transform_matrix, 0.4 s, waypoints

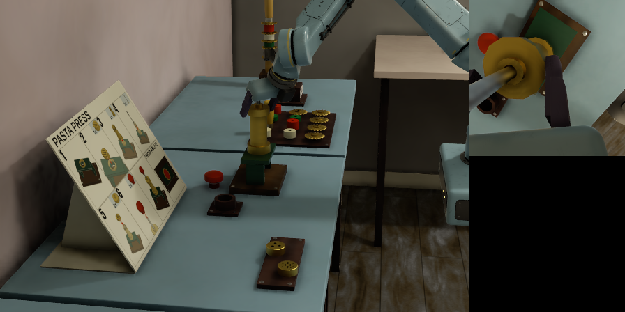R 595 9 191, 37 -40 -84, -73 -68 0, 67. Camera 332 1792 727, 18 -92 -34, -98 -19 -2
matrix: 0.574 -0.731 0.368 0.595 -0.612 -0.682 -0.400 0.009 0.543 0.005 -0.839 0.191; gripper: 0.067

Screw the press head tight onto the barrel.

matrix: 0.569 -0.736 0.367 0.593 -0.616 -0.677 -0.403 0.011 0.545 0.003 -0.838 0.193; gripper: 0.069
